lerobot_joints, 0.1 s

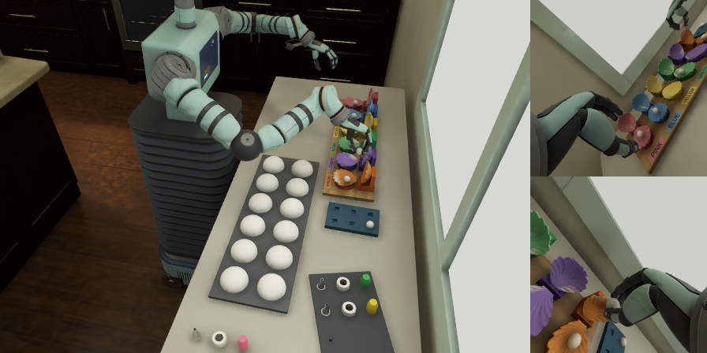R joints 59 34 -42 87 48 -98 78, 629 -166 1005, 18 -19 -96, 98 -4 19, 16, tips 13 24 104, 18 53 105, 3 52 106. L joints 15 69 -7 129 64 -64 50, 468 288 1051, 34 -9 -94, -90 27 -35, 48, tips 13 -9 105, 18 -70 105, 3 -69 106. Torso joints 301. Base. Camera 567 -1252 1811, -17 73 -66, 98 22 -1
{"right_j1.pos": 58.6, "right_j2.pos": 33.9, "right_j3.pos": -42.2, "right_j4.pos": 87.3, "right_j5.pos": 47.8, "right_j6.pos": -98.2, "right_j7.pos": 78.2, "right_grip.pos": 19, "right_thumb_x.pos": 13.1, "right_thumb_y.pos": 23.9, "right_thumb_z.pos": 104.3, "right_index_x.pos": 17.8, "right_index_y.pos": 52.5, "right_index_z.pos": 104.7, "right_middle_x.pos": 3.5, "right_middle_y.pos": 51.8, "right_middle_z.pos": 105.6, "left_j1.pos": 14.9, "left_j2.pos": 69.2, "left_j3.pos": -7.5, "left_j4.pos": 128.7, "left_j5.pos": 64.2, "left_j6.pos": -63.9, "left_j7.pos": 50.3, "left_grip.pos": 59, "left_thumb_x.pos": 12.7, "left_thumb_y.pos": -9.0, "left_thumb_z.pos": 104.5, "left_index_x.pos": 17.5, "left_index_y.pos": -69.7, "left_index_z.pos": 105.4, "left_middle_x.pos": 3.4, "left_middle_y.pos": -69.3, "left_middle_z.pos": 105.5, "t1.pos": 300.7, "forward.pos": 0.0, "left.pos": 0.0, "turn_left.pos": 0.0}

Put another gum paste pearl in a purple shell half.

{"right_j1.pos": 58.2, "right_j2.pos": 31.2, "right_j3.pos": -47.6, "right_j4.pos": 89.6, "right_j5.pos": 44.2, "right_j6.pos": -95.0, "right_j7.pos": 72.2, "right_grip.pos": 1, "right_thumb_x.pos": 12.9, "right_thumb_y.pos": 27.7, "right_thumb_z.pos": 103.4, "right_index_x.pos": 17.7, "right_index_y.pos": 51.3, "right_index_z.pos": 105.0, "right_middle_x.pos": 3.6, "right_middle_y.pos": 50.1, "right_middle_z.pos": 105.2, "left_j1.pos": 14.9, "left_j2.pos": 69.2, "left_j3.pos": -7.5, "left_j4.pos": 128.6, "left_j5.pos": 64.2, "left_j6.pos": -63.9, "left_j7.pos": 50.3, "left_grip.pos": 59, "left_thumb_x.pos": 13.1, "left_thumb_y.pos": -9.3, "left_thumb_z.pos": 104.5, "left_index_x.pos": 17.5, "left_index_y.pos": -69.9, "left_index_z.pos": 105.4, "left_middle_x.pos": 3.4, "left_middle_y.pos": -69.4, "left_middle_z.pos": 105.5, "t1.pos": 300.7, "forward.pos": 0.0, "left.pos": 0.1, "turn_left.pos": 0.0}
